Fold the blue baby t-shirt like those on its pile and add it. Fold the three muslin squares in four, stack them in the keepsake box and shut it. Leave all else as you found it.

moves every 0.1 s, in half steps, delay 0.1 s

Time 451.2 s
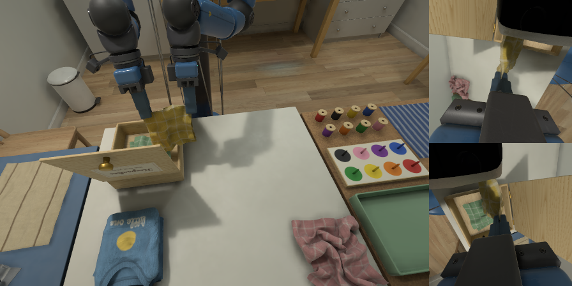C554 R452596346509594467511466407003e419574434 L482596349499594465489535593003e516572434

B490455501
B491459500
B492464500
B494470500
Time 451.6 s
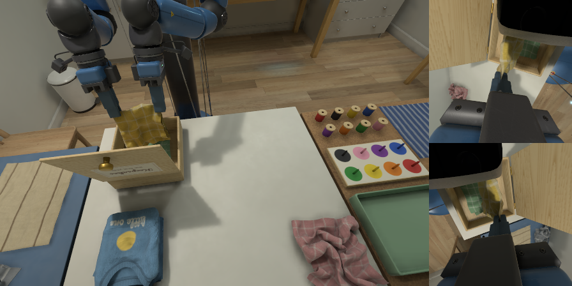C554 R428596348509594467511466407003e399574436 L458596351500594465489535593003e495572436

B495476500
B497483500
B498491501
hold
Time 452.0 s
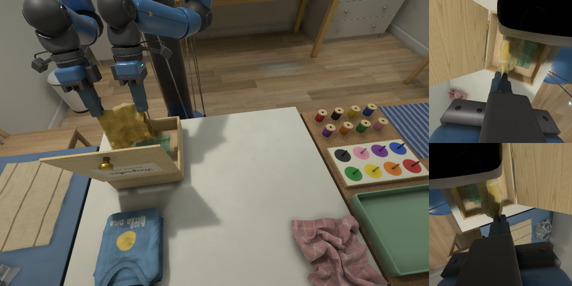C554 R417596348509594467511466407003e388574437 L447596352500594465489535593003e484572437

hold
hold
hold
hold
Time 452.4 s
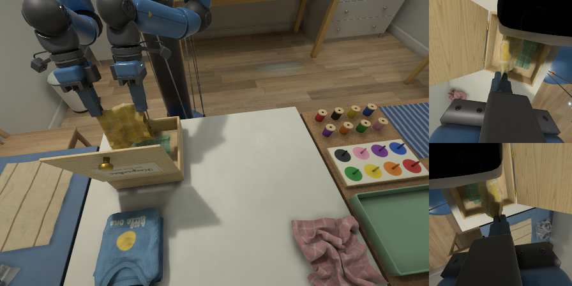C554 R417596349509594467511466407003e387574437 L447596352499594465488535593003e484572437

hold
R505500519 L506498521
R516498541497500500500 L516498541497500500500
R523498556 L521498554
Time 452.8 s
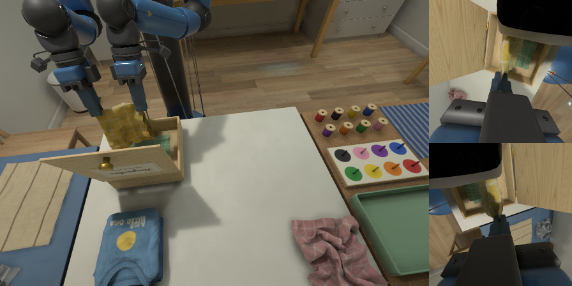C554 R417596350509594467511466407003e387574438 L447596353499594465488535593003e484572438

R520498563497500500500 L520498563497500500500
R514500565497500500500 L514500565497500500500
R507502565497500500500 L507502565
R497508572 L497506572
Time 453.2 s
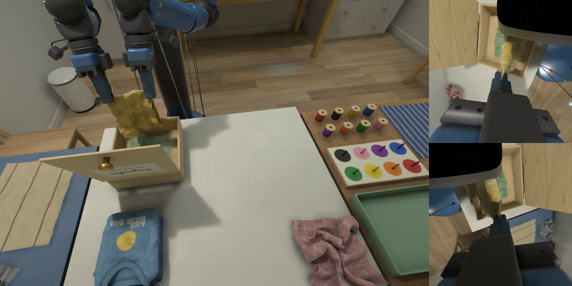C554 R421596363509593464511464408003e382574449 L451596367499593463489537592003e491574450

R491514580 L491514580500500500500
R490522573 L491524574
R494530558 L495532559
R497540530 L497538530503500500500
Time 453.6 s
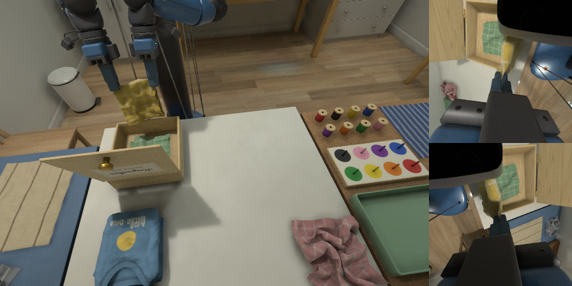C554 R420599379509593464511463408003e370570462 L450599383500593462489538592003e499574461

R501546504504500499500 L500544503504500502500
R503548490 L501550489506500501500
R502548483506500501500 L502550483506500501500
R503544468508500501500 L503542468506500501500
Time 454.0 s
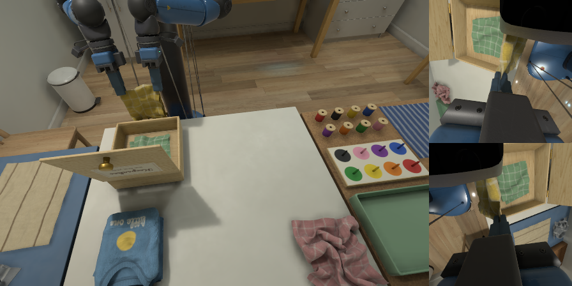C554 R420609382510593465511464407003e367568466 L450609386499593464489535593003e502573464

R505536451508500501500 L506536452508500501500
R507532437508500501500 L507532437508500501500
R509532426508500501500 L509532426508500501500
R509536423508500501500 L509536423508500501500
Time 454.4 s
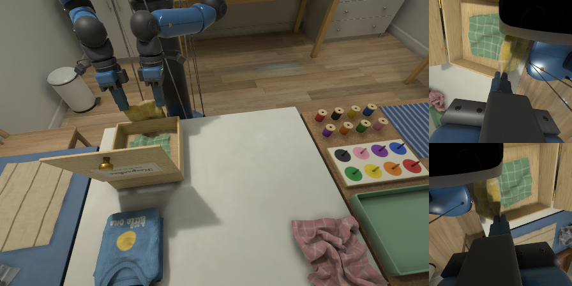C554 R421617372509595471511470405003e376572458 L451617376499595470489530595003e496574458

R509540426508500501500 L509538426508500501500
R508540431508500501500 L508540431508500501500
R507540437508500501500 L507540437508500501500
R506538442508500501500 L506540442507500500500
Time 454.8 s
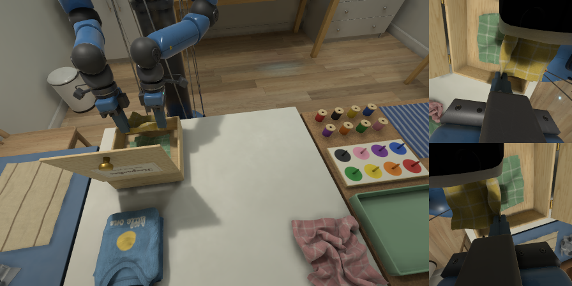C554 R423626356508597478511477403003e385574442 L453626360498597477488523597003e489574445

R506538448507500500500 L506538448506500501500
R506536455506500501500 L506536455506500501500
R505536461506500501500 L506536462506500501500
R504536469504500502500 L504536469504500502500
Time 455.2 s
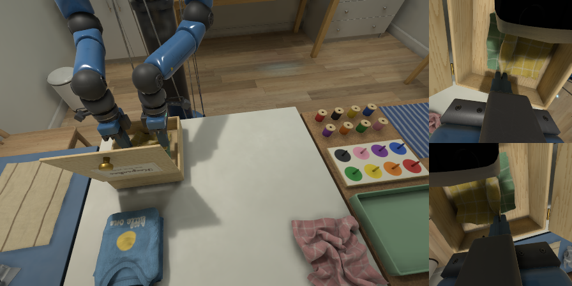C554 R424635344508598484511483402003e391573428 L454635348497598482489517598003e485571432

R502534476 L503534475503500500500
R501530482502500499500 L503530480
R502524486502500499500 L502524486503500500500
R501514492 L500512493
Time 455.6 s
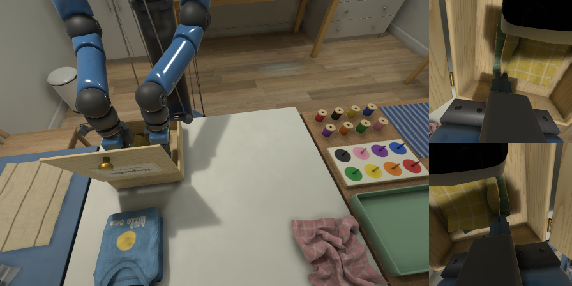C554 R425642339507599486512485402003e393572420 L455642342497599485489515598003e483569425

R500504497
hold
L501500502
hold
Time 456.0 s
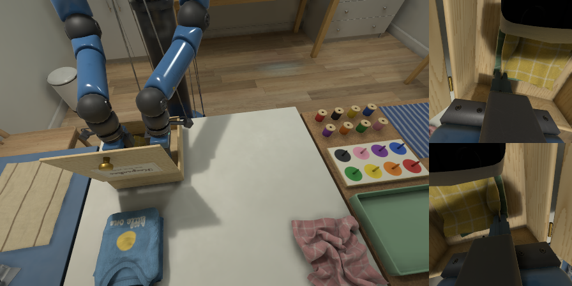C554 R425645337507599487512486402003e394571419 L455644341496599486489513598003e482568423

hold
hold
R503500500 L501500502
hold
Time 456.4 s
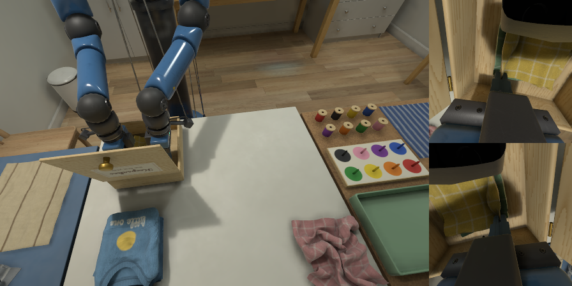C554 R425645337507599487511486402003e394571419 L455645341496599486489513598003e482568423

hold
hold
R500500500500500500513 L500500500500500500513
hold
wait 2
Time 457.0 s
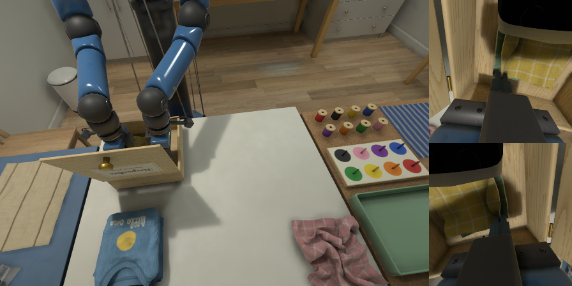C554 R425645337507599487512486402003e394571419 L455645341496599486489513598003e483568423

hold
hold
R500498497 L500498497
R501496492 L503496490
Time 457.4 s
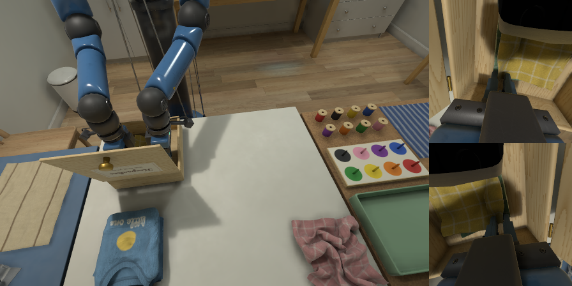C554 R425645337507599487512486402016e394571419 L455645341496599486489513598016e483568423

R500492487 L502492486
R501490484 L501488484
R501480489496500501500 L501480489494498499500
R502464496489500499500 L502466496489498499500
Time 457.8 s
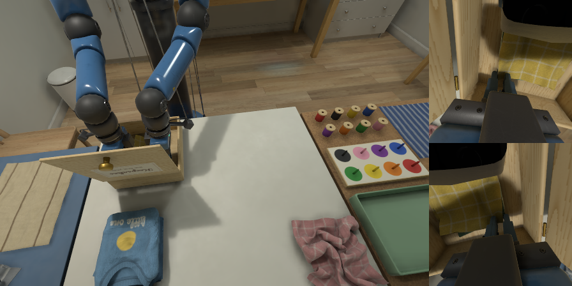C554 R425643335507599487512486402016e394571417 L456643338496599486489513598016e482567421

R501450502483500498500 L500450503483500498500
R498436504482500499500 L498436504480502497500
R499426508486500498500 L499426508486500498500
R499418511 L499418511
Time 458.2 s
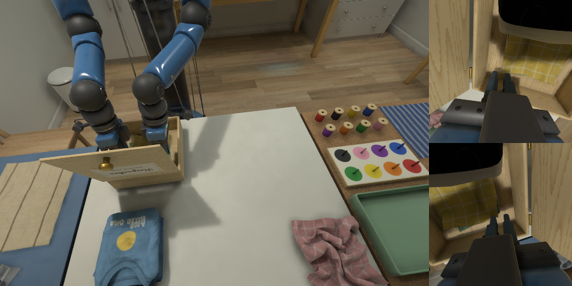C554 R426633334508597476511475404016e392572423 L456633338498597475489525596016e484570428

R498418514 L499418516
R498424517 L498424517500500500500
R499446516 L498446514
R500476510 L499476508
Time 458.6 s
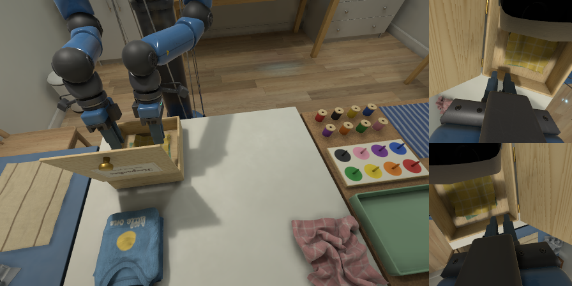C554 R425615337509596473511472405016e391573427 L455615341498596472488528595016e485571432

R500494503
hold
L500500500
hold
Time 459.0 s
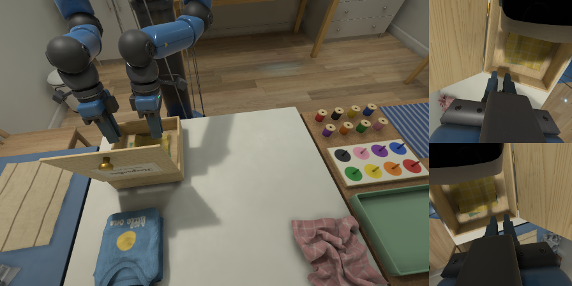C554 R425612339509596473511473404016e391573427 L455612342498596472488527595016e485571432

B500501500
B501506500
B502515500
B504525500
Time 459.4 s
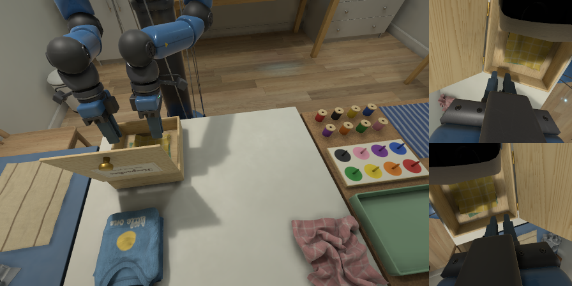C554 R426612339509596474511473404016e392573427 L456612342498596472488527595016e485571432

B506535500
B507544500
B508551500
B509557500
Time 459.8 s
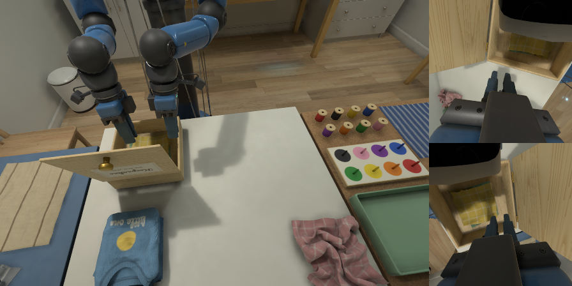C554 R440612338509596474511473404016e407573426 L470612342499596472488527595016e500571431

B510561499
B510563499
B510564499
B510564500
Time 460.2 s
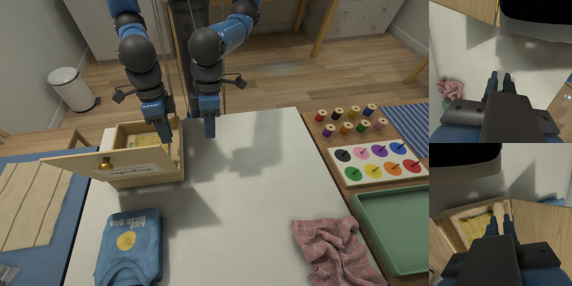C554 R467612337509596474511473404016e433573426 L497612341498596472488527595016e527571430

B510562500
B510558500
B509552500
B507545500
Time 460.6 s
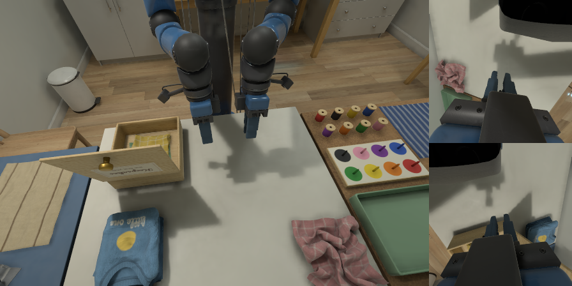C554 R495612336509596474511473404016e461573425 L525612340498596472488527595016e554571429

B506537499
B504528499
B503518500
B501508501
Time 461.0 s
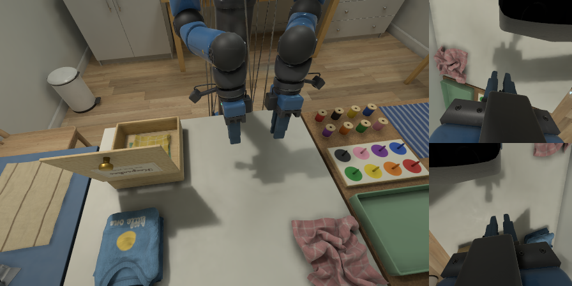C554 R512612336508596474511473404016e478573424 L543612339498596472489527596016e572571429

hold
hold
hold
hold
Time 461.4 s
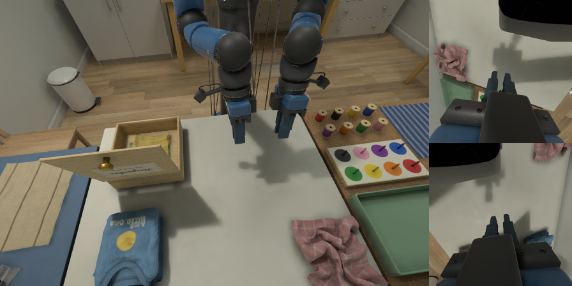C554 R514612336509596474511473404016e480573424 L544612339498596472488527595016e574571429

hold
R508494494508514501503 L519494495507486502503 B500500500
R510488487516528501504 L534486492515474503504
R510484480516534501500 L543482487517468502500
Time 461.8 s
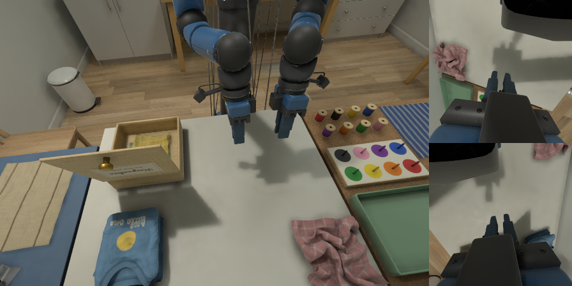C554 R514612335508597476507475403016e481573422 L545612339499597474484525595016e573571428

R510484480516534501506 L546480485517468502500
R514482479518532501500 L551480484518468504500
R516480478518532501500 L553478484516468505504
R519478475517534499500 L553476484515468503500
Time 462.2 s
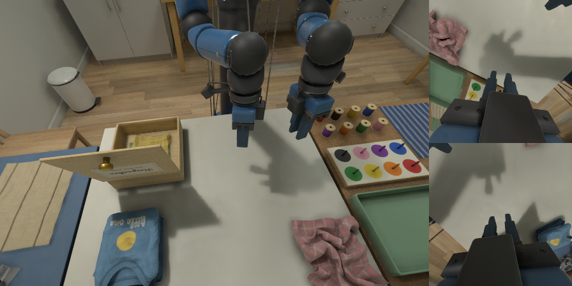C554 R517608331502599487482488402022e486569410 L555608336501599487461512591020e574568419

R519478475516534501503 L549476482515468503500
R519478473512534499500 L544476479511468501500
R523478470505534496500 L539474478504468502500
R527478469499536496500 L536472475498466504500
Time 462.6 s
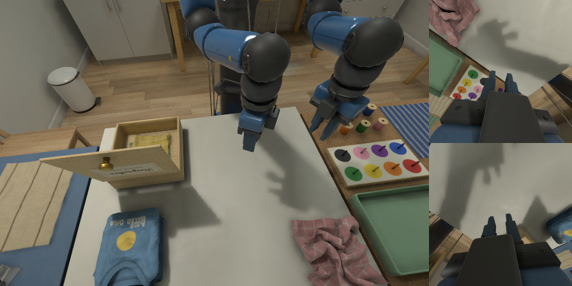C554 R521604325500600498458498409025e491564398 L566603332500600498440502580024e577564410

R534476466495536496503 L535470473495464504504
R541472461494536495500 L537468472494464502500
R546472458494536495500 L537468466491464502505
R547474456494536495500 L536468465491464502500
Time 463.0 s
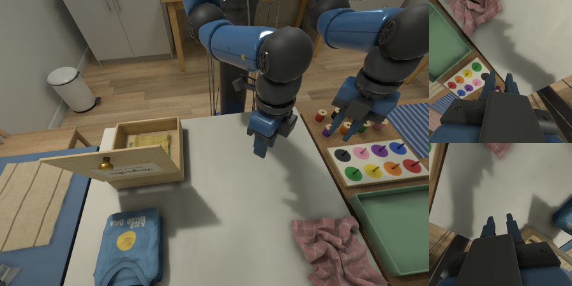C554 R528598317503600495434498425028e495559391 L574596326498600495421502561024e580562405

R549474455494538495500 L535466463494466502500
R550472457494538495500 L530466464494466502500
R550472457494536495504 L529466465492464503503
R548474458494536495500 L529470468492464503500
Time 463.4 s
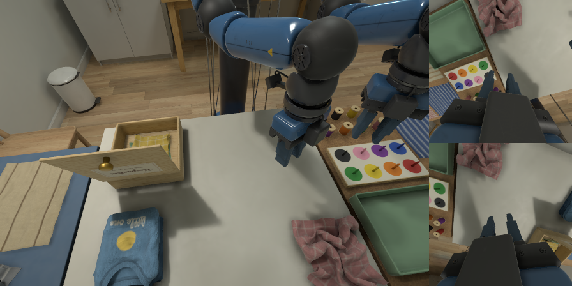C554 R538594309504599491418498443028e502552384 L581590319498599490409503541029e582559399

R547476459494536495505 L529470468492464503500
R543478464494536495500 L525472471492466503500
R539480468494536495500 L521476474494466502500
R531482471492538496500 L519480478494464502500
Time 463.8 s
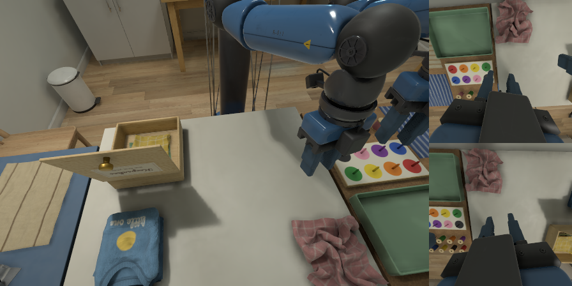C554 R549588299504599484404500471033e508543377 L588583311500599483401502511032e585555395

R523486477494534495500 L515484483492466503503
R514492489498520497500 L508490491496480501500
hold
hold
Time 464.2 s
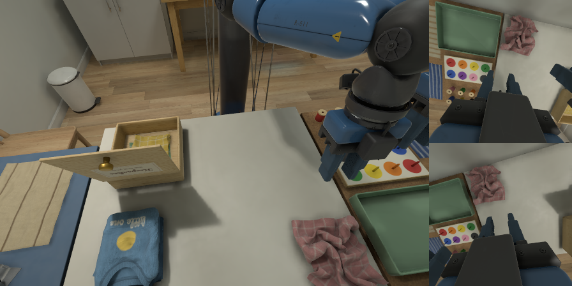C554 R555585294503598480400502494033e512537374 L591579307502598480401500488035e585553393

hold
hold
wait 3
R498498501 L498498501
hold
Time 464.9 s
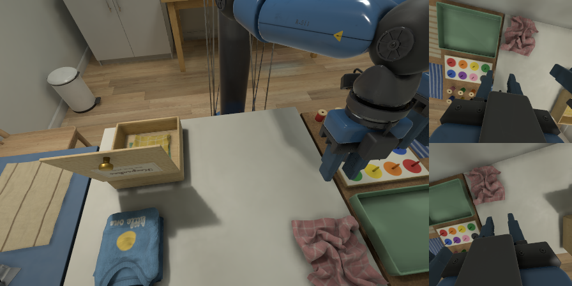C554 R555585294503598480400502494033e513537374 L591579307503598480401500488035e585553393

L498498501
hold
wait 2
R498504501 L500506500
R498514501e500518503 L500516500e501518502
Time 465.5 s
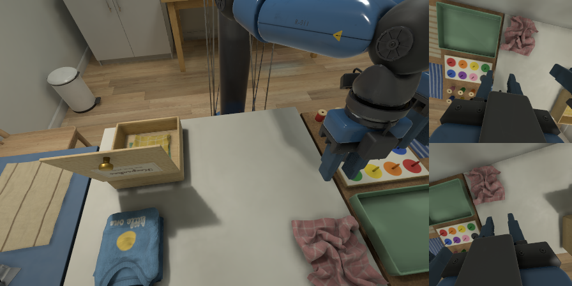C554 R555585294503598480400502494033e512537374 L591579307503598480401500488035e585553393

R500526500e501532502 L498526501e500530500
R500536500e501542502 L500534500e500540500
R502544499e501544502 L502542499e501542502
R500554500e500546503 L500552500e501546504
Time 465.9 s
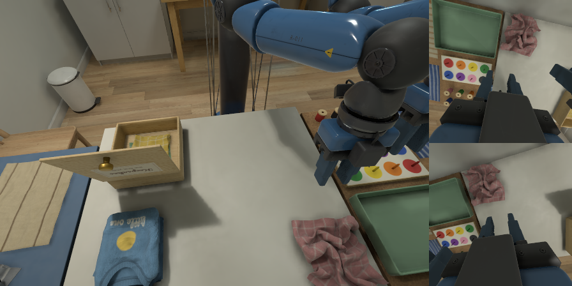C554 R554592294503598480400502494033e512543374 L591586307503598479401500488035e585559393

R501552502e500546503 L498554501e499546506
R500544500e500544503 L498546501e500544503
R500540500e500544500 L501540502e501542502
R498542501e498544501 L501542502e501544502
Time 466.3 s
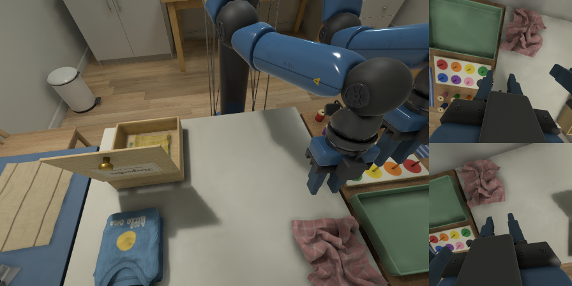C554 R555603294503598480400502494033e512553374 L591597307503598480401500488035e585569393

R498542501e500544503 L500540500e501542502
R500540500e501542502 L500540500e500542500
R500540500e500542500 L500540500e500542500
R500540500e501544502 L498542501e500544503
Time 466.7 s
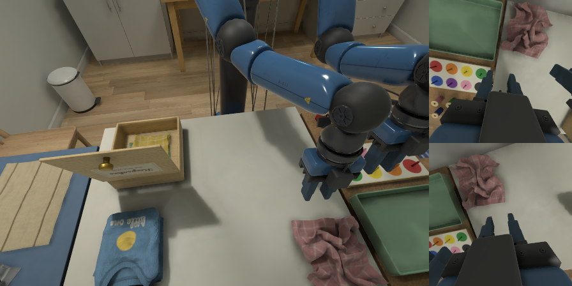C554 R554612294503598480400502494033e512562374 L591607307503598479401500488035e585578393

R500544500e501544502 L498544501e500544503
R500542500e501544502 L500542500e501544502
R500544500e500544503 L500544500e501544502
R500542500e500544503 L500542500e501542502
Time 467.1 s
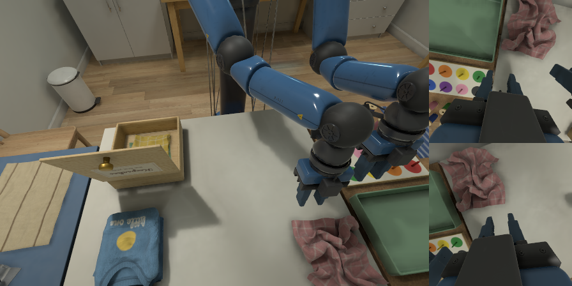C554 R554621294503598480400502494033e512572374 L591615307503598479401500488035e585588393

R501540502e500544503 L500540500e501542502
R501540502e501544502 L500540500e501542502
R500538500e500544500 L501538502e500542500
R500530500e500542500 L501530502e500542497
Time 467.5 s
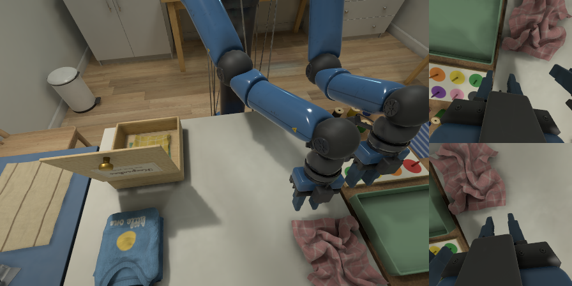C554 R555631294503598480400502494033e512581374 L591626307503598480401500488035e585598393

R500518500e500530500 L500518500e502526499
hold
hold
hold
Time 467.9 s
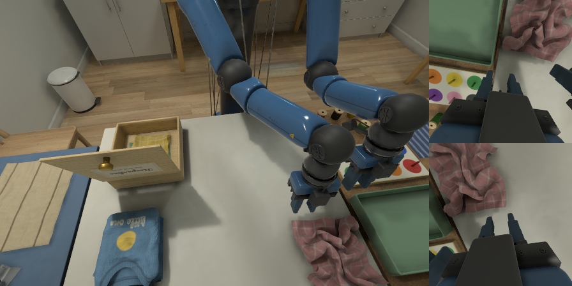C554 R555634294503598480400502494033e512587374 L591629307503598480401500488035e585603392

R498502501
hold
L499502498500500500491
R490500500 L495510486506498501500
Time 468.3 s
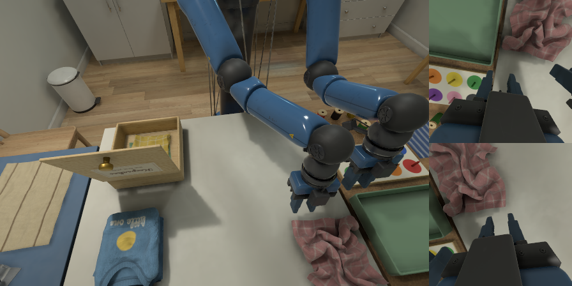C554 R554635294503598480400502494033e512587374 L591629307503598480401500488035e585603393

R477498500 L489522473511498501482
R466498498 L484530462514500502500
R460500498 L480534457514500502487
R458500497 L482538456514500502500
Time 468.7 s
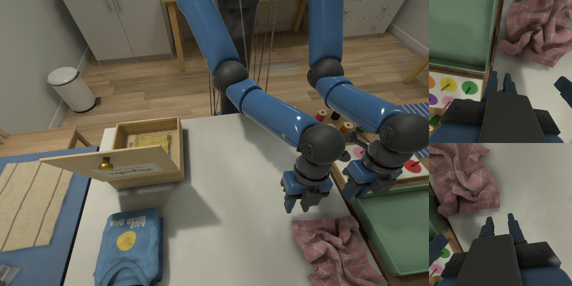C554 R549634294503598480400502494033e510589375 L588634301502599488401500488010e585598386

R458498497 L484540459514500502500
R460498498 L486542468511500501500
R466498498 L488542474507500502500
R469498499 L491540482504500502500
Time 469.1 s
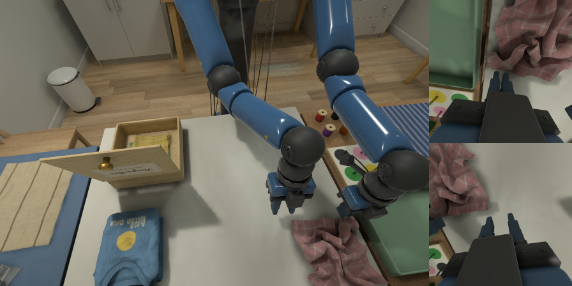C554 R540634293503598480400502494033e505593375 L585644293500600498401500487008e583584375

R469498499 L497532490503500500503
R473498498 L500526497500500500503
R480500500 L500518500498500501503
R488500501 L497512502500500500497
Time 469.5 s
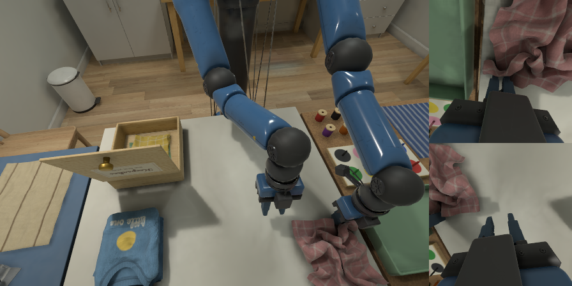C554 R534634293503598480400502494033e502595376 L584650290500600500401500487011e583573369

R496500501 L492504503
L485504507
L476504508
L469504511
